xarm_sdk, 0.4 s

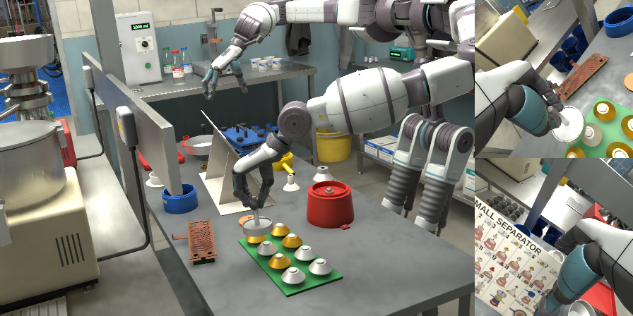R 618 -315 345, 0 0 -100, 100 0 0, 119, tips 21 -14 152, 30 130 154, 6 130 155. L 806 290 180, 1 1 -100, -86 51 -1, 0, tips 20 -45 153, 34 -68 155, 9 -60 152. Base. Camera 1265 1349 716, -35 -88 -34, -91 40 -9
right.set_servo_cartesian([617.8, -314.6, 345.1, 180.0, 0.0, 90.0])
right.set_gripper_position(850)
right.move_thumb(21.3, -13.6, 151.9)
right.move_index(30.0, 129.6, 153.6)
right.move_middle(5.7, 130.3, 154.5)
left.set_servo_cartesian([806.5, 289.7, 179.7, -179.6, 0.9, -120.9])
left.set_gripper_position(0)
left.move_thumb(20.1, -45.3, 152.6)
left.move_index(34.3, -68.0, 154.9)
left.move_middle(8.7, -59.8, 152.4)
base.move(0.0, 0.0, 0.0)

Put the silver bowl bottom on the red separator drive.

right.set_servo_cartesian([617.9, -314.9, 344.6, 180.0, 0.0, 90.0])
right.move_index(30.0, 129.5, 153.6)
right.move_middle(5.7, 130.2, 154.5)
left.set_servo_cartesian([710.1, 253.5, 201.8, -180.1, -0.1, -132.7])
left.move_thumb(23.3, -58.6, 148.4)
left.move_index(31.1, -55.5, 150.1)
left.move_middle(8.3, -57.5, 151.2)
base.move(-0.1, -0.1, 0.0)
